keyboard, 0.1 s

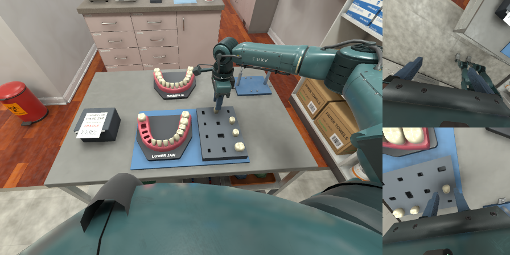R 101 467 491, 0 100 0, -6 0 100, 36. L -530 256 92, 0 100 0, 94 0 34, 110. Base. Head -20 52. Camera 1409, 0 79 62, 100 0 0

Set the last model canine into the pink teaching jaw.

R> f3
